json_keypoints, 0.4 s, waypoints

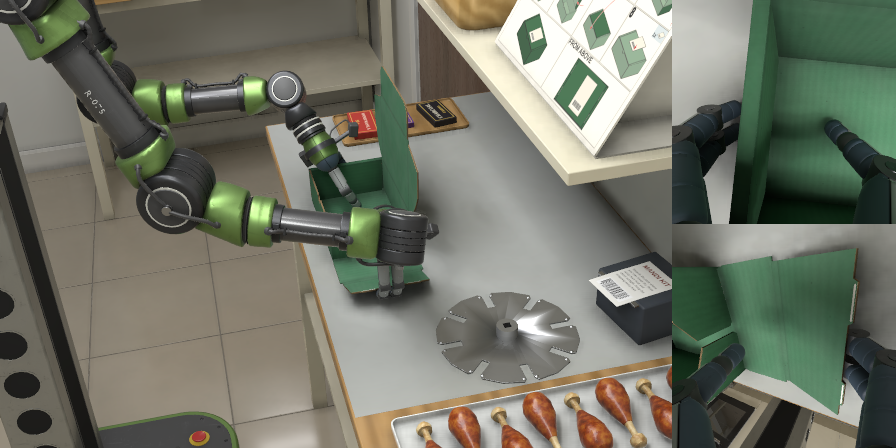R 544 -201 36, -1 45 -89, 0 -89 -45, 74, tips 0 -46 146, 12 45 146, -12 45 147. L 546 97 22, 43 5 -90, 3 -100 -4, 77, tips 0 48 145, 12 -46 147, -12 -45 146. Base. Camera 289 -1529 996, 11 84 -54, 98 -18 -7
{"right": {"points": [545.2, -255.3, 142.7, 544.3, -159.1, 56.9, 544.3, -242.8, 14.4], "thumb": [0.0, -46.3, 145.6], "index": [11.5, 44.7, 146.3], "middle": [-11.5, 44.8, 146.5]}, "left": {"points": [494.0, 90.8, 129.5, 547.4, 48.6, 19.5, 544.8, 145.0, 23.7], "thumb": [0.0, 47.8, 145.5], "index": [11.5, -46.3, 146.8], "middle": [-11.5, -45.5, 146.2]}, "base": [0.0, 0.0, 0.000]}

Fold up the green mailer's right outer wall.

{"right": {"points": [542.6, -203.3, 148.5, 543.9, -104.6, 65.2, 545.1, -188.7, 20.2], "thumb": [0.0, -46.6, 145.6], "index": [11.5, 45.3, 146.4], "middle": [-11.5, 45.2, 146.7]}, "left": {"points": [494.5, 86.4, 118.4, 546.9, 43.9, 6.2, 543.9, 148.6, 14.3], "thumb": [0.0, 55.7, 145.5], "index": [11.5, -46.2, 146.9], "middle": [-11.5, -45.9, 146.2]}, "base": [0.0, 0.1, 0.000]}
